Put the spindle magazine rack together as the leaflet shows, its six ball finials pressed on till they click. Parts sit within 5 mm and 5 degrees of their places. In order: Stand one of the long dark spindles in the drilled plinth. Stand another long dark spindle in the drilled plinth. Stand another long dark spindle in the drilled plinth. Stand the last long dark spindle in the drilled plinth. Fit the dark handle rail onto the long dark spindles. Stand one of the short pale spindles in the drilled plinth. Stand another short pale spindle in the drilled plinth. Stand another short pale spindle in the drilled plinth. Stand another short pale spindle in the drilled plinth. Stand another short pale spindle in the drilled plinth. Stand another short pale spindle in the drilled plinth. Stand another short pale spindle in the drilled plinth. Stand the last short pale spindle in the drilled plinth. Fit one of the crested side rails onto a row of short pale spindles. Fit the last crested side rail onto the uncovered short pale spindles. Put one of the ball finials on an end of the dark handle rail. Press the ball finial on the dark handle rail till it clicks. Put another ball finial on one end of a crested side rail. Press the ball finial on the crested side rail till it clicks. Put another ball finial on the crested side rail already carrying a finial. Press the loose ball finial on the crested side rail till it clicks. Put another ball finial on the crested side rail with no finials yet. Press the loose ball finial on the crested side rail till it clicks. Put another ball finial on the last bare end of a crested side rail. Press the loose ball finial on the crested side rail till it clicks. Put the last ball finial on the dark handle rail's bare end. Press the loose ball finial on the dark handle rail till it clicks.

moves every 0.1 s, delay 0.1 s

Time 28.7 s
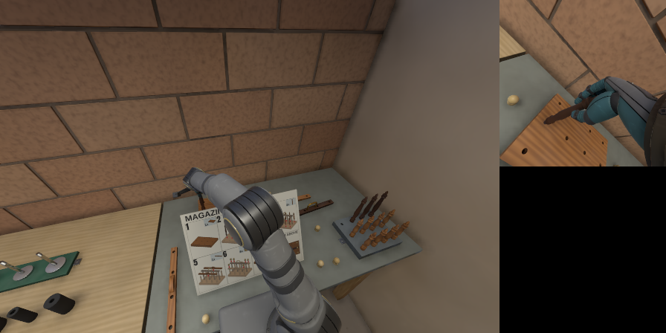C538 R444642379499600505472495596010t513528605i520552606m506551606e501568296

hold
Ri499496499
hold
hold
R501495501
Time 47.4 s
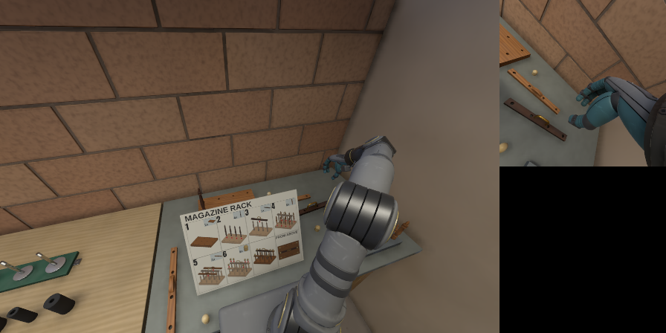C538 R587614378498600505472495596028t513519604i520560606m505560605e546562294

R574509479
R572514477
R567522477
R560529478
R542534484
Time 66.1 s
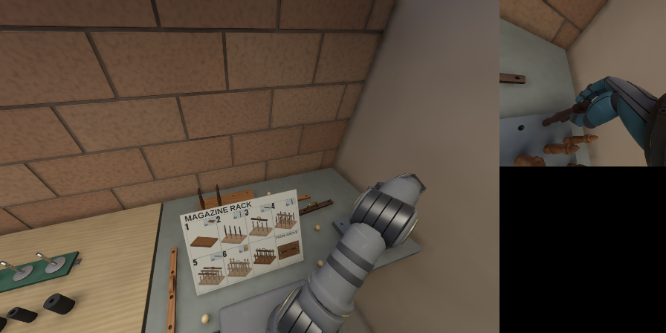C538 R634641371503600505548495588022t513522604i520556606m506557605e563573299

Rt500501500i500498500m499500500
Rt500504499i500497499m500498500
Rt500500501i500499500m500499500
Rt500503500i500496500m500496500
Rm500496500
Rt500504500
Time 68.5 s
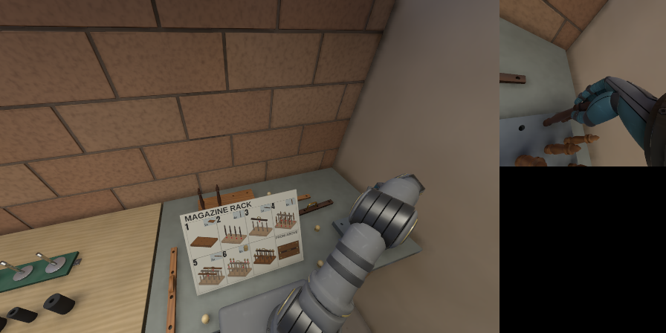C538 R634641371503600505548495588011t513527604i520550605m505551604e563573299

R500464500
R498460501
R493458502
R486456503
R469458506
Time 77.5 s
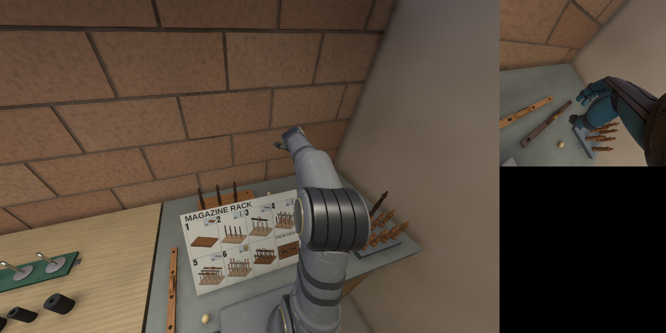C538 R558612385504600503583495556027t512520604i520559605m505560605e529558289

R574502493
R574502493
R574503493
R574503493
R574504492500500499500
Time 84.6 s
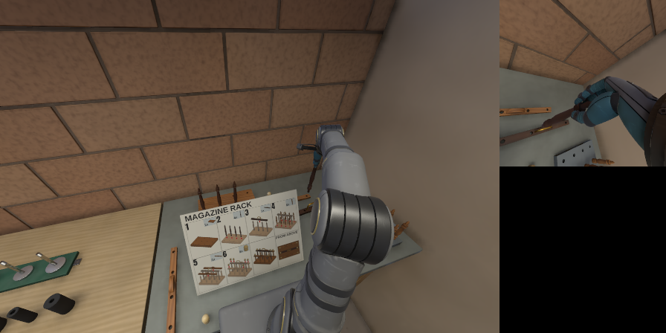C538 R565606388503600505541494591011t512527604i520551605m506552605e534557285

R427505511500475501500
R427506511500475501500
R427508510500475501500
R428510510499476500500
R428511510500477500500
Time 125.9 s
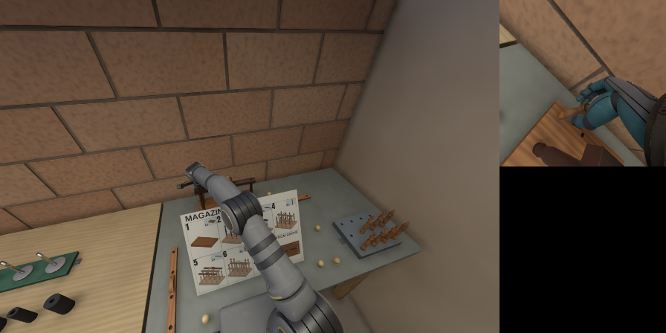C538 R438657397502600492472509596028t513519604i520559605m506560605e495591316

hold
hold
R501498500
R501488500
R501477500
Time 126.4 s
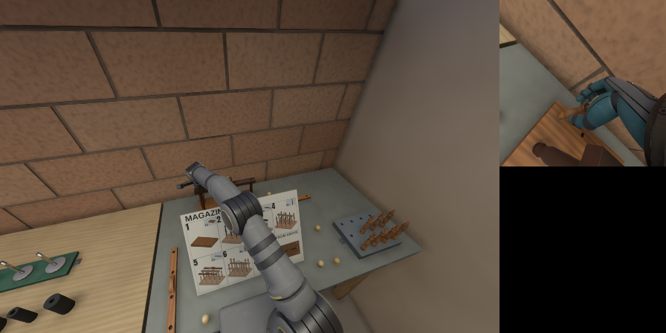C538 R438656397502600492472509596028t513519604i520559605m506560605e495591316

R501466500
R502461500
R506458501
R513456502
R529455504500501500500
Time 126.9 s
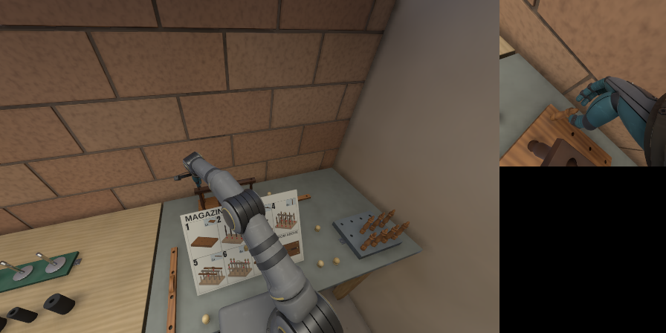C538 R439644397502600492472508596028t513519604i520559605m506560605e496588315

R545457505500502500500e529470494
R558462507500503500500
R565467507501504500500
R569472506501504500500
R571476503501505500500
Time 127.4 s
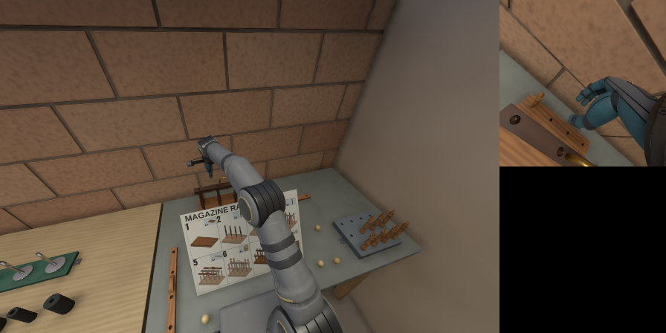C538 R457628399502600493475508597028t513519604i520559605m506560605e506577312

R573480499501505500500
R573484495501506500500
R573488490501506500500
R573491487501506500500
R573493484501506500500
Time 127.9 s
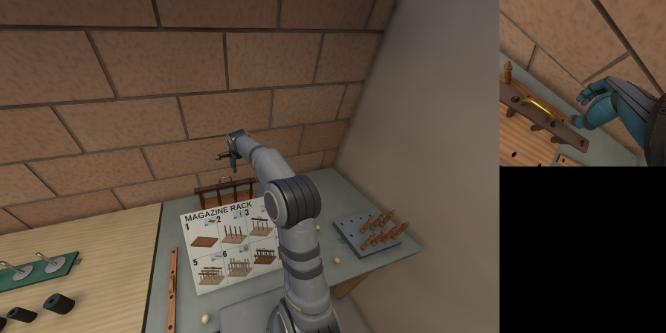C538 R485621398501600494482506598028t513519604i520559605m506560605e519566304

R573495483501506500500
R572496481501506500500
R571498479501506500500
R571499478501506500500
R570501476501507500500
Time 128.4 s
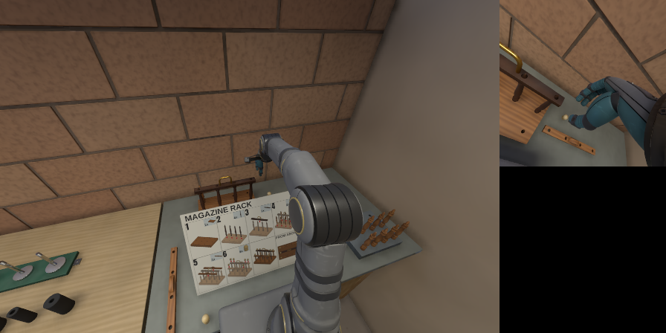C538 R514620391500600496490504599028t513519604i520559605m506560605e528559291

R571501476502507499500
R570502475502507499500
R569502474502507499500
R569503472501507500500
R569504471501507500500
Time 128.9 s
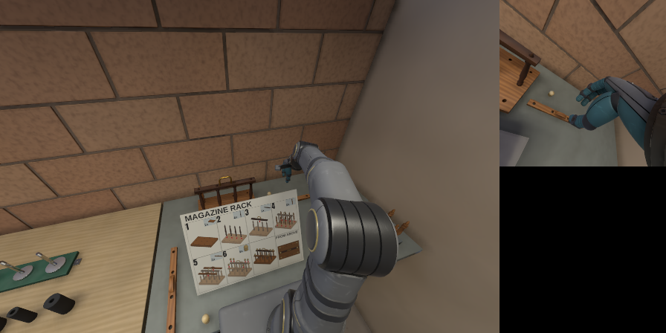C538 R544620380500600499501501600028t513519604i520559605m506560605e531556279

R568505470501506500500
R567505469501506500500
R566506467501506500500
R565506465501506500500
R564508464501506499500
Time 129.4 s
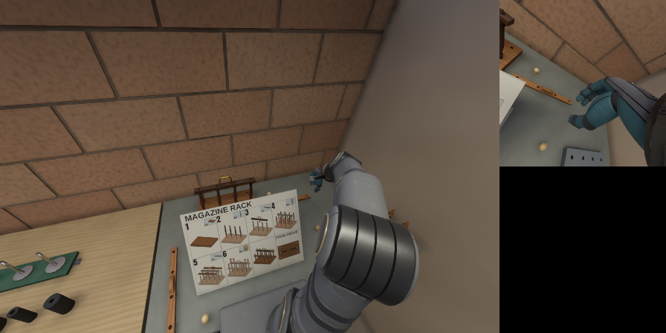C538 R568622369500600501508499600028t513519604i520559605m506560605e533555276

R563508462502506499500
R562509461501506499500
R560511458501506500500
R559512457501506499500
R558515457501505499500
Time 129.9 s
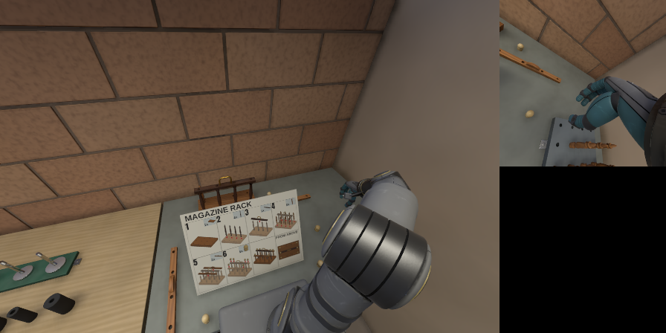C538 R592626353500600503516497599028t513519604i520559605m506560605e535555275

R557518457501505499500
R553524460501504500500
R547529464501504500500
R533533475
R519532485500502499500
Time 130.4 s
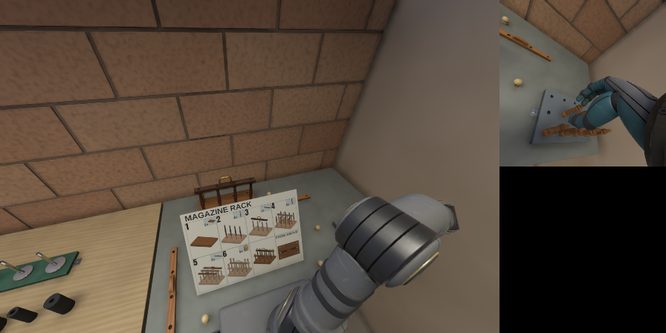C538 R613634337500600505522495597028t513519604i520559605m506560605e543557280

R508523494
hold
R500505500
hold
hold
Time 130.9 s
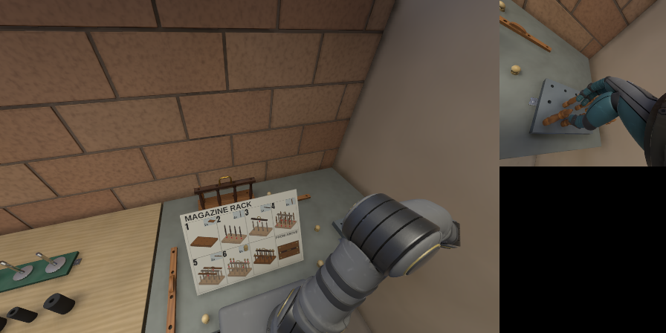C538 R616642334501600505523495597028t513519604i520559605m506560605e548559283

hold
hold
hold
R498500502
hold
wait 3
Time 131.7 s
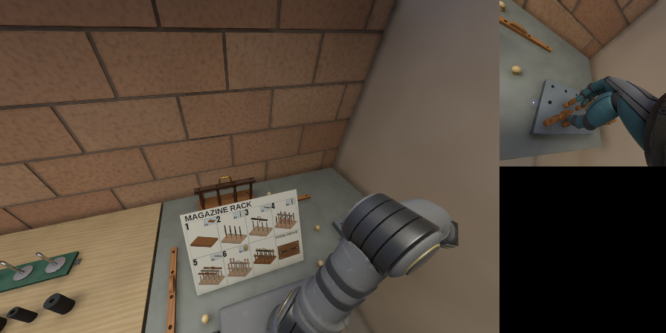C538 R616642335501600505523495597028t513519604i520559605m506560605e547559283

R500511501
R500522500
R500531500
R500532500t500502500i500497500m500497500
R499525501i500499500m499499500
R499517501t500506499i499497499m499497499
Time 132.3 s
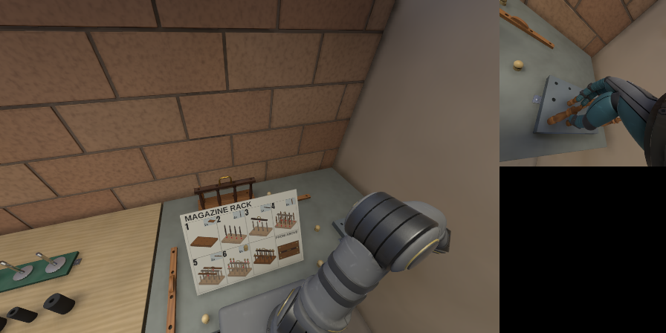C538 R616651335501600505523495597026t513520604i520558605m506559605e551561286

R499508501t500503500i500497500m500497500
Ri500498500m500499500
Rt500499501m500499501
Rt500501500i500499500m500499500
Rt500506499i500497499m500497499
Rt500504500i500495500m500496500
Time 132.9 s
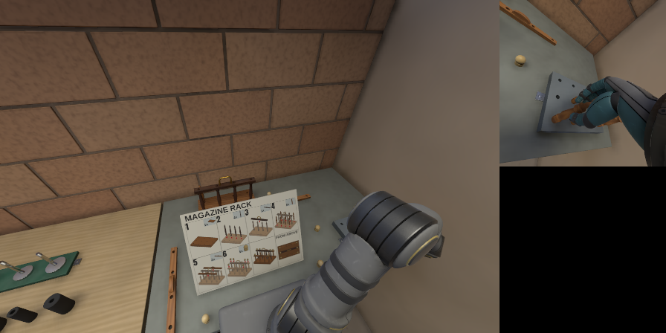C538 R616654335501600505523495597020t513523604i520555605m505556605e552562287

Rt500503500m500496500
Rt500502501i500497501m500496501
Rt500501500i500501500m500500499
Rt500506498i499499499m500499499
Rt500507497i499498498m500498498
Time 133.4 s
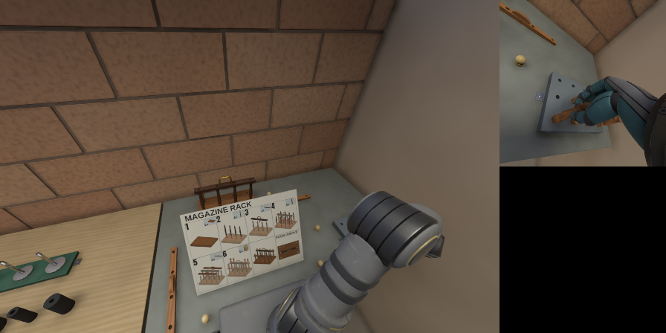C538 R616654335501600505523495597013t513526605i520551605m505553605e552562287

Rt500508498i499496499m500496499
Rt500506498i500496499
Rm500495499
hold
hold
R500488501
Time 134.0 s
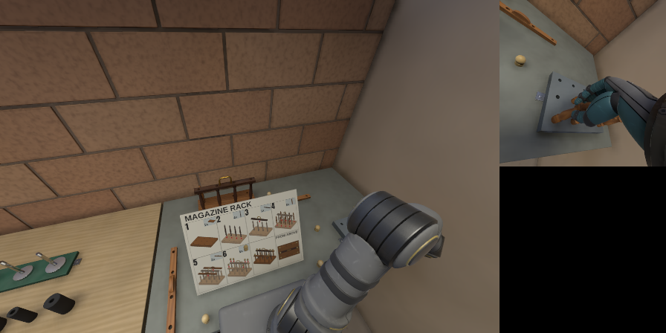C538 R616654335501600505523495597011t513528604i520550605m505553605e552562287

R500476501
R500466501
R499462501
R497459503
R492457507
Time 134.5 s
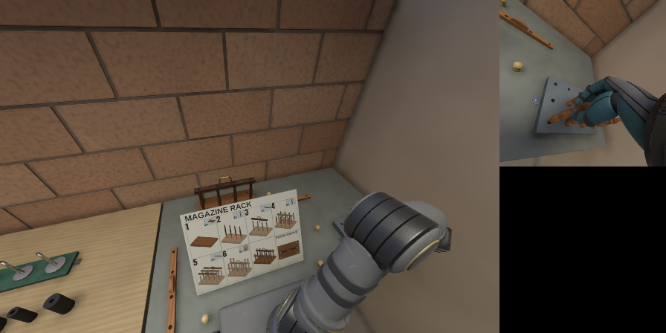C538 R616644335502600505523495597011t513528604i520550605m506552605e547559283

R480457518
R467460529
R456465539
R450470544
R447475546
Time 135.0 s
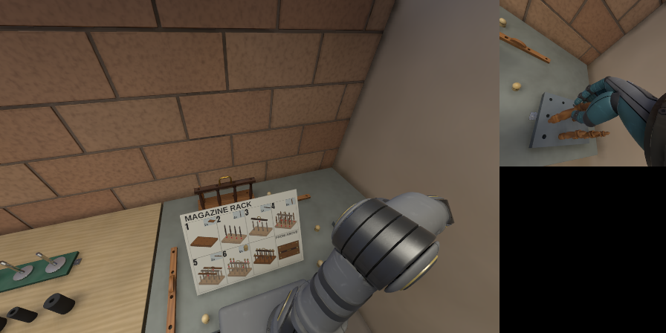C538 R606628344501600505523495597011t513528604i520550605m506552605e538556277

R446478547i499499500
R445481547
R444483548
R443485547501501501500
R442487546
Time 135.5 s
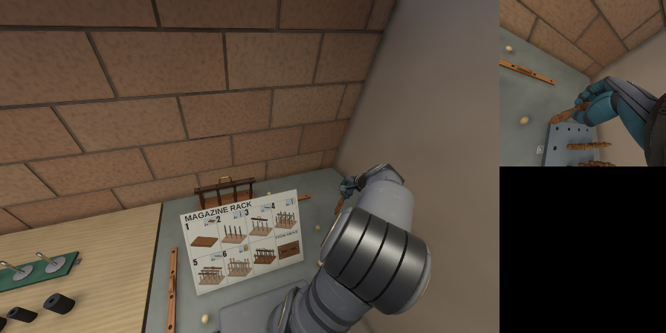C538 R587621360502600504523495597011t513528604i519551605m506553605e534555274

R441489545501502501500
R440490544
R439492543500502500500
R438494542
R437496540500502500500
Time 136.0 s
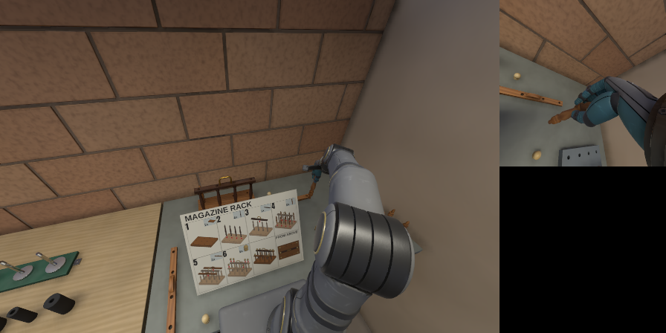C538 R564616378501600505525495597011t513528604i519551605m506553605e532555278

R436497539501502500500
R436499538501503500500
R435500537
R435502535500503501500
R433503533i500498499m499495497
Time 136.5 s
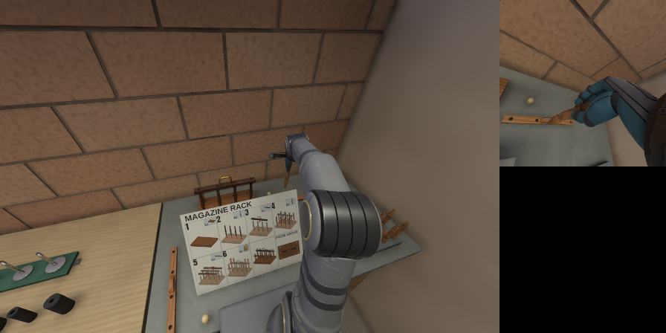C538 R539615393502600505528495596011t513528604i519551605m506553605e530558288

R432505530500503501500
R431506526501502500500
R430507522501503500500e478518531
R429508518
R428509513501502500500
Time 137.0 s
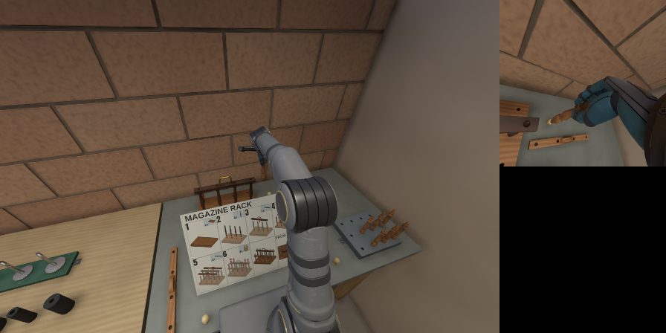C538 R509617405502600504531495595011t513528604i520550605m505552604e521565303

R428511507501502500500
R428513500500502500500
R429515494500502500500
R430517490500502500500
R431521488
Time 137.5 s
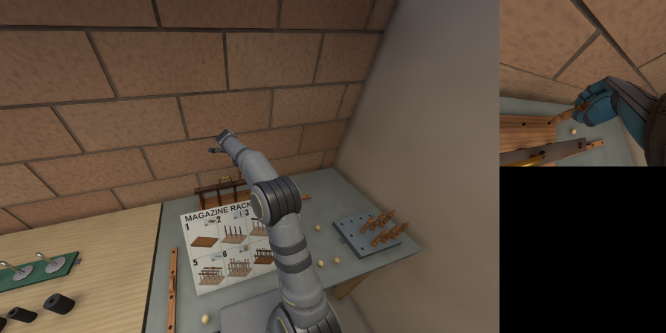C538 R484622407502600505534495594011t513528604i520550605m505552604e511572309

R437527488
R445534489500501501500
R463537492
R480538495
R493536498
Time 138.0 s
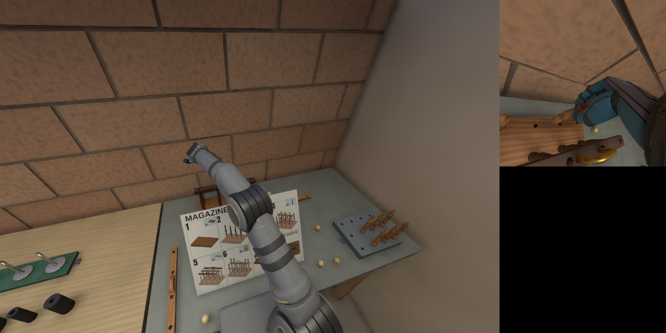C538 R460633403502600505536495593011t513528604i520550605m505552604e499582312

R499533499500500500500
R501525500
R501516500
R501509500
R501505500
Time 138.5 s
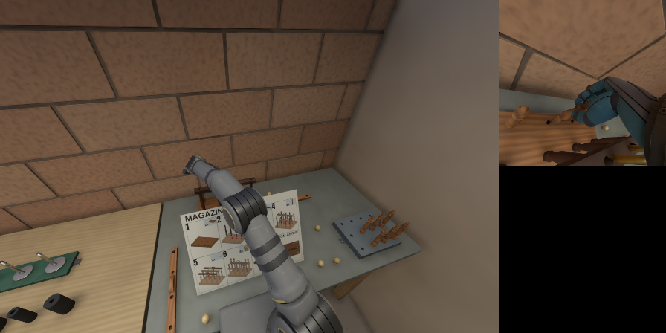C538 R458645402502600505536495593011t513528604i520550605m505552604e497585313

hold
hold
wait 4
R502499500
hold
hold
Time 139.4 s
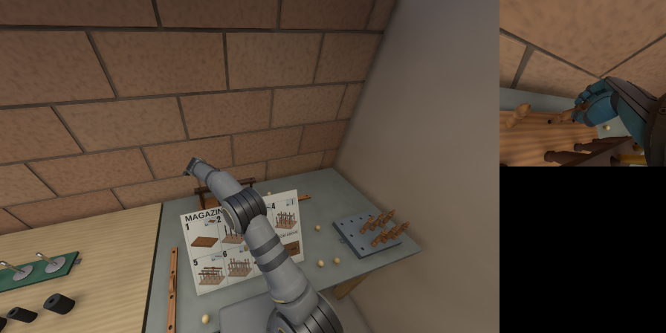C538 R458646402502600505536495593011t513528604i520550605m505552604e497585313

R502499500
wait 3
R499501500
R497502500
R497505500
R499506501
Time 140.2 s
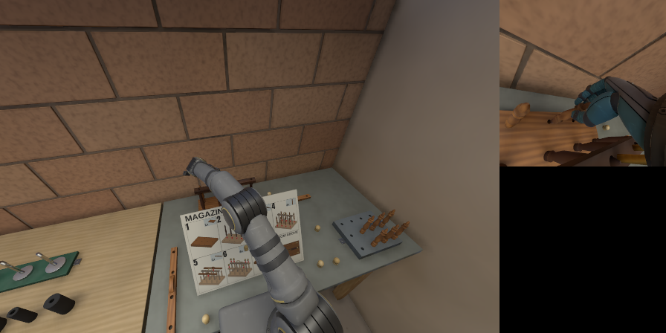C538 R457646402502600505536495593011t513528604i520550605m505552604e496585313

R500507501
R501507500
R501505500t499507498i500499500m501496499
hold
hold
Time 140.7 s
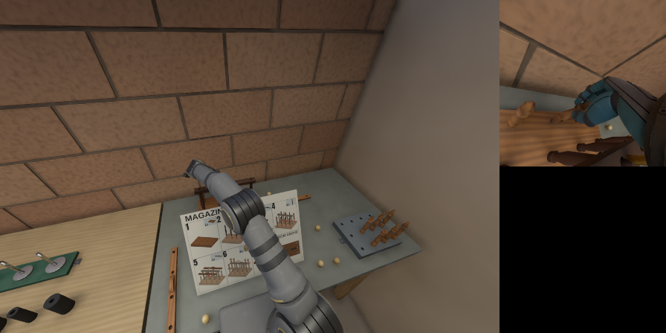C538 R457649402502600505536495593011t513528604i520550605m505552605e496586313

hold
R501505500498500501500
R502510501496500501500t500505499m500496499
R502514501495500502500t500502500i500499500m500499500
R503514502495501502500t500499500i500501500m500501500
